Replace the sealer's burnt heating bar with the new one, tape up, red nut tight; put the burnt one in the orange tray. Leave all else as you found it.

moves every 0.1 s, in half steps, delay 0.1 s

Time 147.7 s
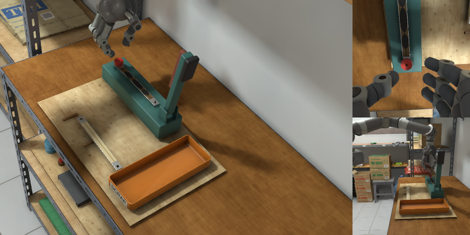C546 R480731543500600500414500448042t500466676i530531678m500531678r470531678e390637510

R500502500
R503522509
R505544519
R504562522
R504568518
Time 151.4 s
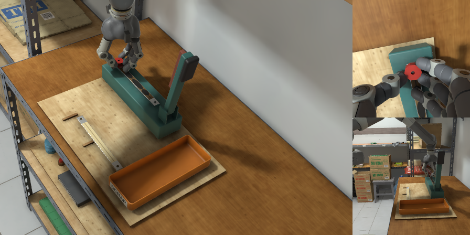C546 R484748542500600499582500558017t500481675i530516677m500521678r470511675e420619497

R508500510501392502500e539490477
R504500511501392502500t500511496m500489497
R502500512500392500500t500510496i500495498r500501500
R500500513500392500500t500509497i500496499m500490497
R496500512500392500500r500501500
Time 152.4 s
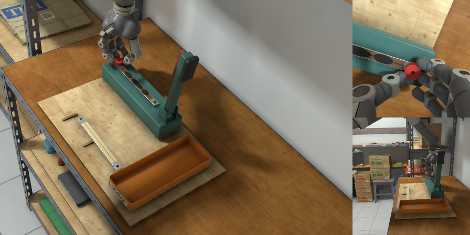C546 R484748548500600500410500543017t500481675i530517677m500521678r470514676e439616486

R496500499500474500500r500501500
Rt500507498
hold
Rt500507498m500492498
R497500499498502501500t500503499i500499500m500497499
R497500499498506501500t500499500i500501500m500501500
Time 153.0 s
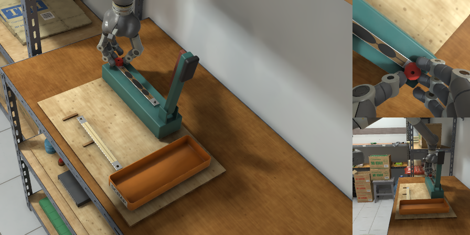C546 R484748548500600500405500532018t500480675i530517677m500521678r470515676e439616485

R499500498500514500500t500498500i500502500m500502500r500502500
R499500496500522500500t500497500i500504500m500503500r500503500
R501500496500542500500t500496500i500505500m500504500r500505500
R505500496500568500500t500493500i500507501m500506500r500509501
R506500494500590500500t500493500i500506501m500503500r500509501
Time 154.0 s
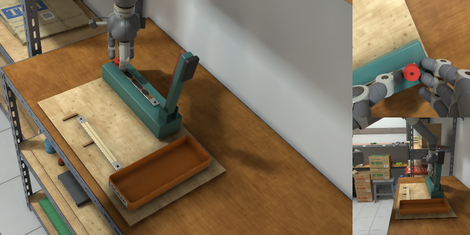C546 R485748545500600500506500600034t500470676i530526678m500527678r470527678e428617492

R493500492500612500500
R493500492500612500500
R494500494500612500500
R492500495500612500500
R489500498498612501500
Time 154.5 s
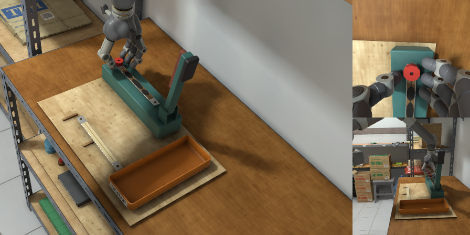C546 R483748543500600500592500540034t500470676i530526678m500527678r470527678e417620499

R489500500500612500500e450526527
R491500503499612498500
R489500506500610500500
R491500505500610500500
R494502506500608500500
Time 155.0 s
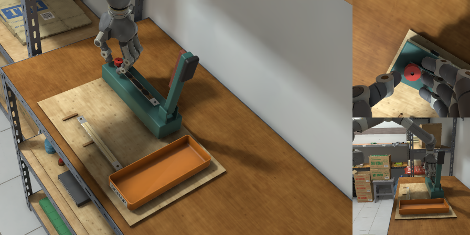C546 R480748543500600500578500438034t500470676i530526678m500527678r470527678e405628505

R495500510500606500500
R497500510500606500500
R501500508500606500500e471548519
R501502508500606500500
R502502510500606500500
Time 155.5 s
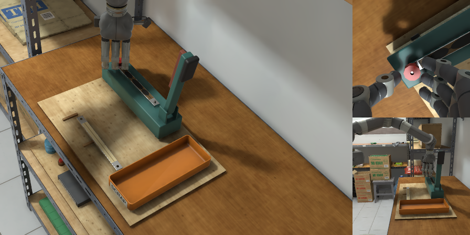C546 R480748546500600500485500401034t500470676i530526678m500527678r470527678e396640510

R505500509500604500500
R506500506500586500500
R503500503500544500500
R502500499
R502500499500500500500
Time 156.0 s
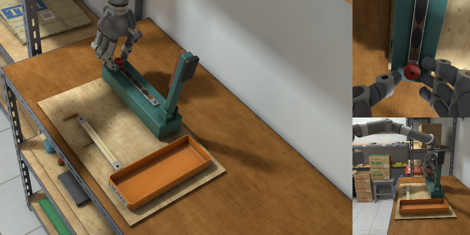C546 R481748547500600500424500435034t500470676i530526678m500527678r470527678e394647512

hold
hold
R499498498500498500500t500505500i500495500m500494500r500495500
R499498498500496500500
R500500500500494500500t500505500i500495500m500494500r500495500
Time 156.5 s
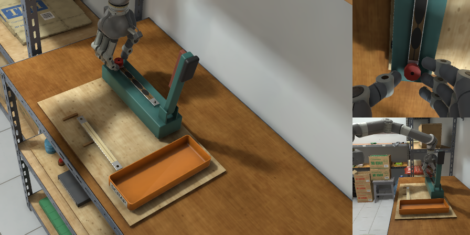C546 R481748547500600500425500434030t500472676i530525678m500525679r470525678e394647512

R500500500500490500500t500505500i500495500m500495500r500495500
R500500500500486500500t500505500i500496500m500499499r500496500
R499500498500482500500t500503499i500498499m500497498r500499499
R499500498500468500500t500511496i500495498m500492497r500495498
R498500494500450500500t500512495i500495498m500490497r500495498e503486497
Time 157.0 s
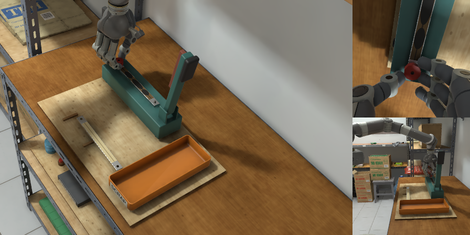C546 R480748547500600500435500424021t500478676i530519678m500522678r470519678e395644512

R497498492500426500500t500512495i500494498m500490497r500495498
R498498490500406500500t500515493i500492497m500488496r500495498
R500498489500396500500t500516493i500491497m500487496r500495498
R502498489500394500500t500518492i500490496m500486495r500495498
R504498488500392500500t500519492m500485495
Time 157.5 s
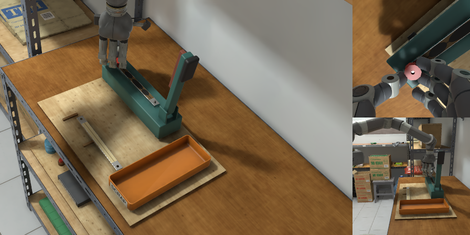C546 R479748545500600500512500401017t500481674i530517677m500521678r470512675e400634508

R507498489502392499500t500520491i500488496m500483495r500496499
R510498492502392499500t500519492e532464482
R511498494500392500500t500518492i500489496m500484495r500499500
R511498496500392500500t500516493m500485495r500501501
R513498500500392500500t500515494i500491497m500486496r500502501
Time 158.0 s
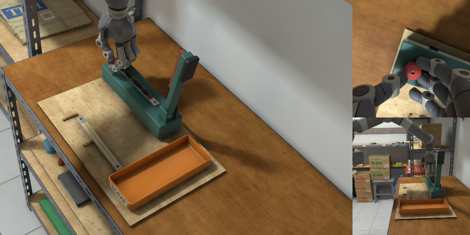C546 R481748542500600499592500461016t500482674i530517677m500521678r470507673e409624503

R513498502501392502500t500513495m500487496r500502501
R512498504501392502500t500513495i500492497m500488496r500502501
R511498507501392502500t500512495r500502501
R507498508500394500500t500511496i500493498m500489497r500503501
R506498511502394499500t500510496i500494498m500490497e535488479
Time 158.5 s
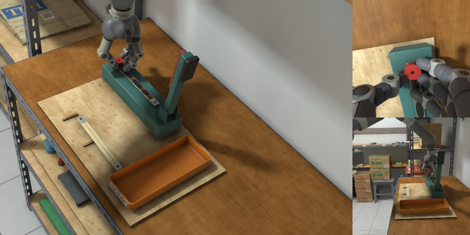C546 R484748542500600499580500560016t500481675i530517677m500520678r470510675e421618496

R504498511501392502500e536494481
R502500512501392502500t500509497
R500500511501392502500m500490497r500501501
R496498512500392500500
R495500510500392500500t500509497i500494498
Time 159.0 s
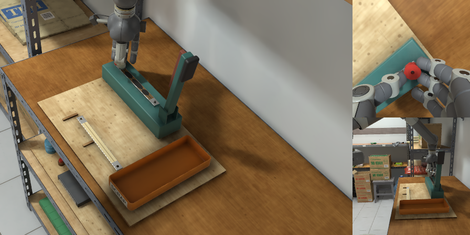C546 R486748545500600500488500599017t500480675i530517677m500521679r470512676e432616490

R493500509498394501500t500508497i500495498m500491497r500501500
R490500508498394501500t500507497
R489500506499392503500m500492497r500501500e524498483
R488500502501396502500
R492500501500436500500t500508497
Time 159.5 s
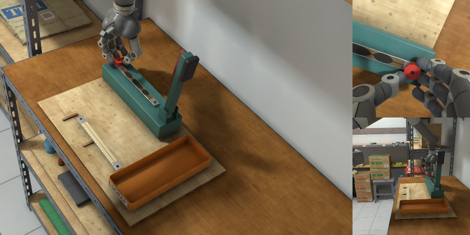C546 R484748548500600500408500540018t500480675i530517677m500520678r470514676e439616485

R497500497500478500500t500510496m500491497r500499500
R499500496t500511496i500494498m500490497
Rr500498499
R499500496498502501500t500510496m500491497
R499500496498504501500t500503499i500498499m500497499r500499500
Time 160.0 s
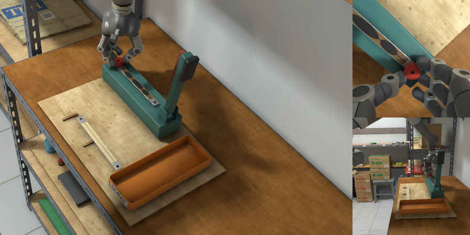C546 R484748548500600501402500521017t500480675i530517677m500521678r470512676e440616485

R499500496498508501500t500499500i500501500m500501500r500502501
R499500496500514500500t500498500i500502500m500502500r500504501
R499500496500524500500t500497500i500503500m500503500r500505501
R501500496500546500500t500496500i500504500m500504500r500505500
R504500494498570501500t500493500i500507500m500505499r500509500
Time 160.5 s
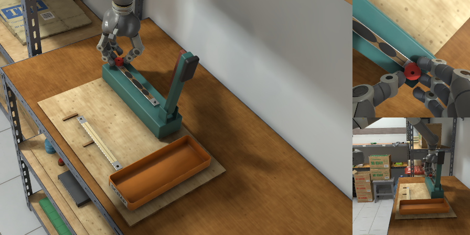C546 R484748548500600500407500536023t500477675i530519677m500524678r470516677e439616486

R506500494500590500500t500493500m500503499r500509501
R506500494500600500500t500496501i500505501
R505500490500604500500r500504501
R503500490500606500500r500503501
R501500491500604500500e463506522
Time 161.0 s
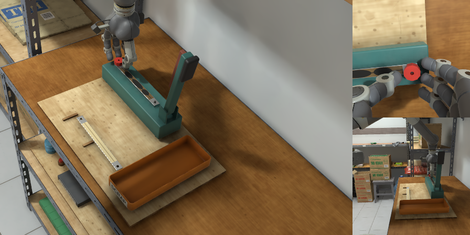C546 R485748545500600500472500596033t500471676i530526678m500527678r470525678e432616490

R498500490500604500500e460508525
R495500491500606500500
R495500491500604500500
R495500491500604500500
R492500495500604500500
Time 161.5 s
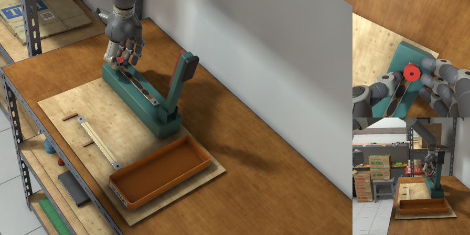C546 R484748543500600500567500574033t500471676i530527678m500527678r470527678e421618496

R490500495500604500500
R490500497498604501500
R492500501500604500500e454524525
R491500503500604500500
R489500504500604500500
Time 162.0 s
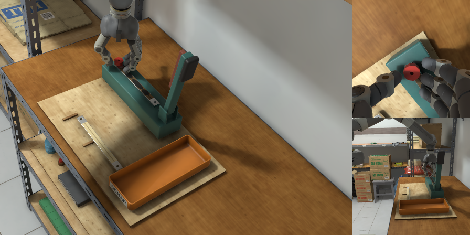C546 R482748542500600500598500481033t500471676i530527678m500527678r470527678e410624503

R491500505500606500500
R494500506500606500500
R495500508500604500500
R496502508500604500500
R499502509500604500500e469550520
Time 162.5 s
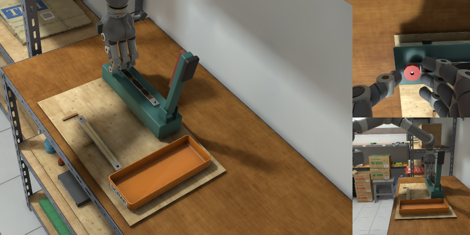C546 R480748544500600500535501406033t500471676i530527678m500527678r470527678e400633508

R502500510500604500500
R502500510500604500500
R505500507500606500500
R506500506500600500500
R504500505500564500500
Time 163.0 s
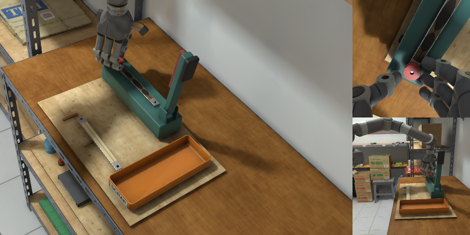C546 R480748547500600500438500421033t500471676i530527678m500527678r470527678e394646512

hold
R502500499500502500500
hold
Rt500504500i500496500m500498501r500497500
R500500500500498500500t500506500i500494500m500491501r500495500
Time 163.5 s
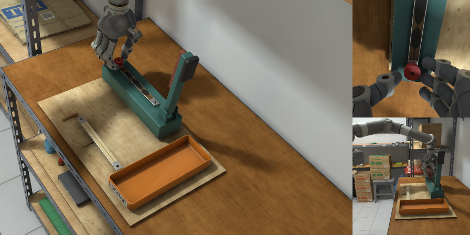C546 R481748547500600500425500434033t500471676i530526678m500527678r470527678e394647512

R500500500500496500500m500496501r500495500
R500500500500494500500t500506500i500494500m500494500r500495500
R500500500500492500500t500502500i500499500m500498499r500499500
R499500498500488500500t500507497i500497499m500494498r500497499
R499500498500482500500t500513495i500494498m500491497r500494498
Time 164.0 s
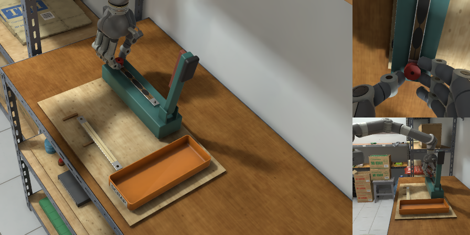C546 R481748547500600500429500430022t500477676i530520678m500522679r470521678e394646512

R499500496500468500500t500514494i500494497m500490497
R498498494500452500500t500514494i500494497m500490496r500495498
R499498492500428500500t500514494i500494497m500489496r500496498e508472493
R498498490500408500500t500516493i500492497m500487495r500496498e514466491
R500498487500398500500t500518492i500491497m500486495r500496498e517460488
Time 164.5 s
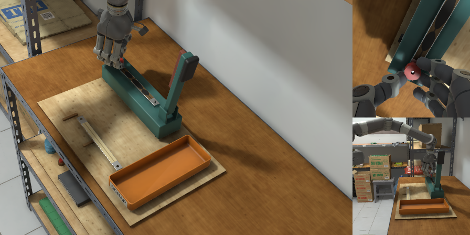C546 R480748546500600500470500405017t500481674i530517677m500521678r470514675e397639510

R502498489500394500500t500519492m500485495
R504498488499392498500i500489497m500484495r500497500
R507498489502392499500
R509496490500392500500
R512498493500392500500t500516493i500490496m500485495
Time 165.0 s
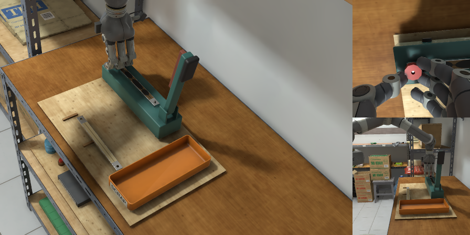C546 R480748543500600500566500425016t500482674i530517677m500521678r470510674e404628505

R513498495500392500500t500514495i500492497m500487496r500502501
R512498498500390500500t500512495i500493497m500488496r500503501
R513498502501392502500t500511496i500494498m500489497e541478479
R512498504501392502500t500510496r500503501
R511498507502392499500t500509497m500490497
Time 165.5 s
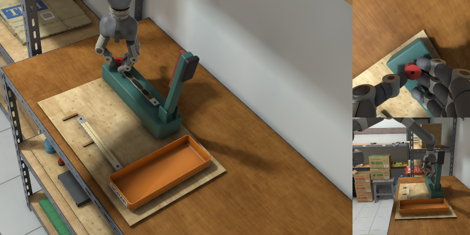C546 R483748542500600499598500519017t500481675i530517677m500521678r470512675e416620499

R509498507502392499500i500495499
R508498510501392502500t500509497r500501500
R504500511499392503500t500508497i500495498m500491497r500501500
R502498512500392500500r500502500
R500498511500394500500t500507497e530494483
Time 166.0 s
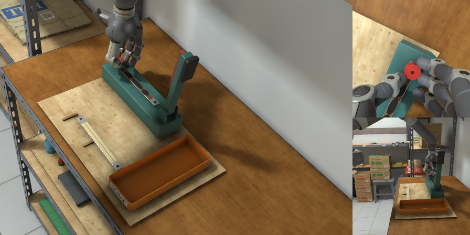C546 R485748544500600500532500595017t500481675i530517677m500521678r470514676e428617493

R498500511500394500500e528498483
R495500510501392502500t500509497i500494498r500499500e531498480
R493498509501392502500t500511496i500494498m500490497
R492500507500394500500t500512495i500493497m500489496r500498499
R489500506500394500500i500493498r500498500
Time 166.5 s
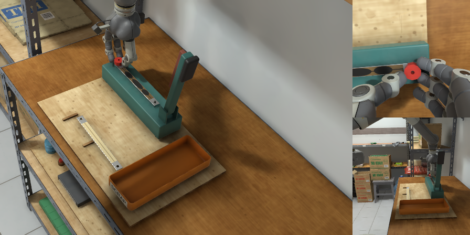C546 R485748547500600500434500575017t500481675i530517677m500521678r470514676e436616487

R489498504498396501500t500511496
R492498501498430501500
R495500498500474500500
Rt500510497m500490497r500501500
R499498496t500509497i500494498
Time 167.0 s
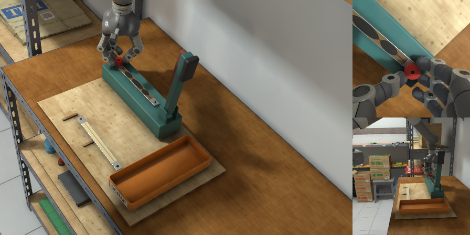C546 R484748548501600500402501522017t500481675i530517677m500520678r470513676e440616485

Rt500507498i500496499m500492498
R499500496498504501500t500503499i500498499m500497499
R499500496498508501500t500499500i500501500m500501500
R499500496500514500500t500498500i500502500m500502500r500501500
R501500496500522500500t500497500i500503500m500503500r500503500
R502500495500544500500t500496499i500504500m500504499r500504500
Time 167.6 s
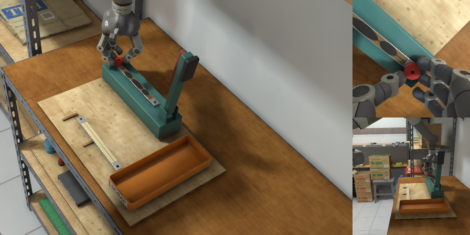C546 R484747548501600500404500529021t500478676i530519678m500523679r470514676e439616485

R502500495501568502500t500493499i500507500m500506499r500509501
R504500494500590500500t500493500m500504500r500509502e473502520
R505500492500606500500t500495500i500505500m500501500r500508501
R505500490500614500500r500505501
R504500488500614500500t500499501
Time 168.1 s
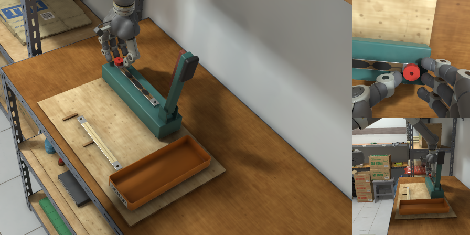C546 R485747546500600500454500589034t500471675i530526678m500528678r470525677e433616490

R500500489500614500500
R498500490500614500500e458508526
R497500491500612500500
R493500492500612500500
R491500493500614500500
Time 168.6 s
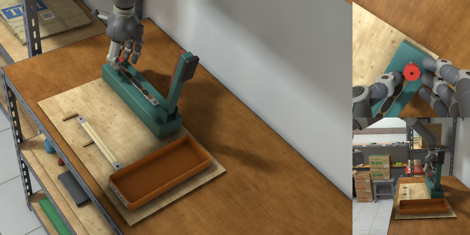C546 R484748543500600500560500580034t500470676i530527678m500527678r470526678e422618496

R490500495500614500500
R490500497498614501500
R489500500500612500500
R490500502500610500500e452528526
R490500502500610500500
